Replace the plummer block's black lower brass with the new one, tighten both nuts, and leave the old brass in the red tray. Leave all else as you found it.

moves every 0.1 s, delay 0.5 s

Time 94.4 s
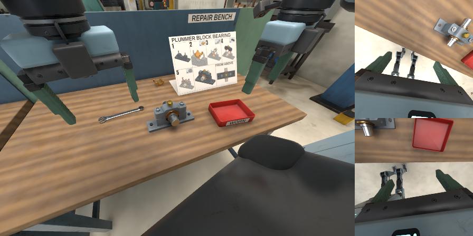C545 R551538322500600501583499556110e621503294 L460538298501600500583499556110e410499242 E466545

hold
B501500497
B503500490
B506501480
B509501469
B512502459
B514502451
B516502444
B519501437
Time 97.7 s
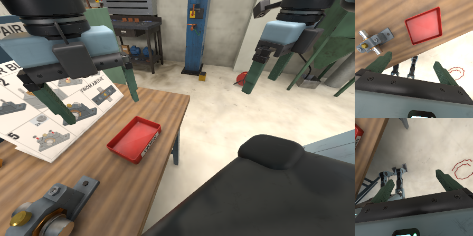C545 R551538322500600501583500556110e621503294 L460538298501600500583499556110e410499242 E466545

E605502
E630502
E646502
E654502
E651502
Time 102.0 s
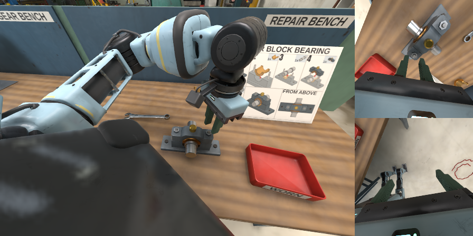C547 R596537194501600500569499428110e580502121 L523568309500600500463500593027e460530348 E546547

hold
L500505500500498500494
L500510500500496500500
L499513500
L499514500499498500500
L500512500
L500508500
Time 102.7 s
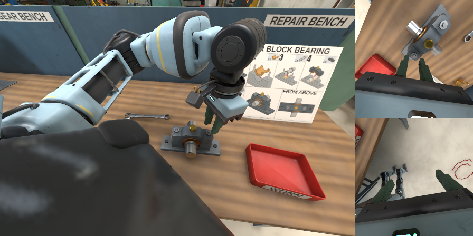C547 R596537194501600500569499428110e580502121 L523568309500600500463500593027e459530348 E546547

L500504500
hold
hold
L500500500500500500479
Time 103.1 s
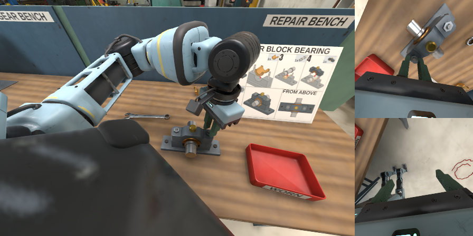C547 R596537194501600500569499428110e580502121 L522573309500600500459500591021e459533349 E546547

hold
hold
hold
hold
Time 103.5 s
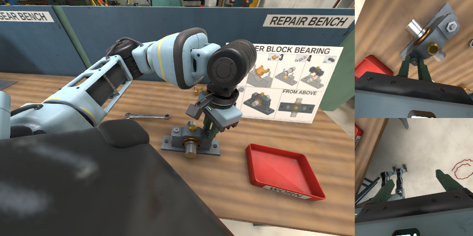C547 R596537194501600500569499428110e580502121 L522575309500600500459500591021e459535349 E546547

hold
L500500500500479500500e498494500
L500500500500457500500
L500500500500449500500
L500500500500450500500
L500500500500450500500e500495499
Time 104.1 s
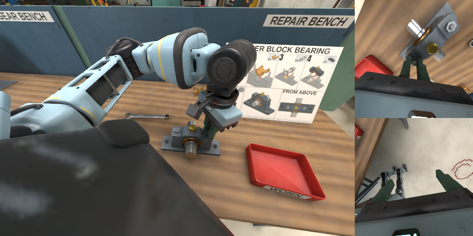C547 R596537194501600500569499428110e581502121 L522575309500600500459500591016e459535349 E546547

L500500500500450500500
L500500500500450500500
L500500500500450501500e499493500
L500500500500450501500
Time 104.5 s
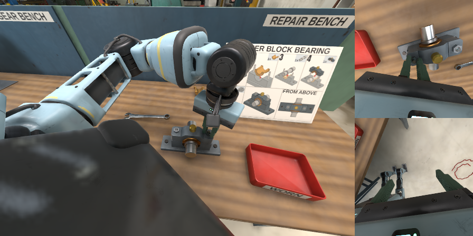C547 R596537194501600500569499428110e580502121 L522575309500600500414500551016e458533349 E546547

L500500500500449500500
L500500500500449500500
L500500500500450500500e499494499
L500500500500450500500
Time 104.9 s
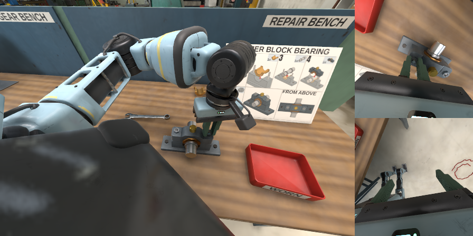C547 R596538194501600500569499428110e581502121 L522576309500600500403500478016e458532349 E546547

L499500500500450501500e499493499
L499500500500449501500
L499500500500449500500
L499500500500450500500e498493499
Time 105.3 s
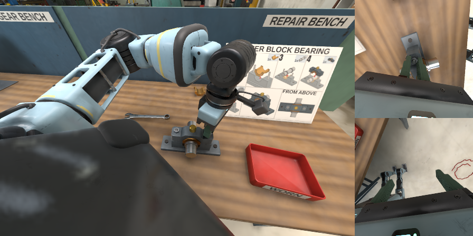C547 R596537194501600500569499428110e581502121 L522576309500600500446500416016e457529349 E546547

L499500500500450501500
L499500500500450501500
L499500500500450500500
L499500500500450500500e500493498
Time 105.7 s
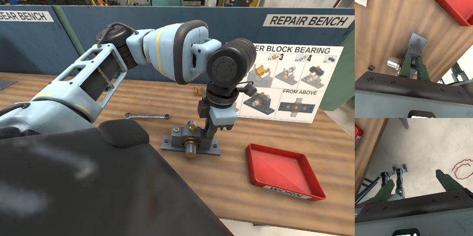C547 R596537194501600500569499428110e580502121 L522575309500600500519500402016e457526348 E546547

L499500500500450500500
L499500500500450500500e499492498
L499501500500449500500
L499501500500449500500
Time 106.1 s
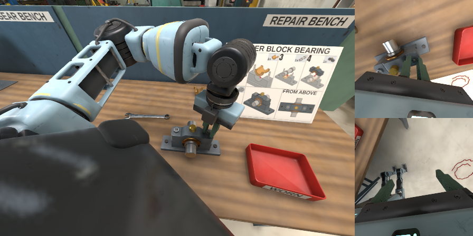C547 R596537194501600500569499428110e580502121 L522575309500600500587500451016e456523348 E546547

L499501500500453500510e500491497
L499501500500471500509
L500500500
L500500500500499500500
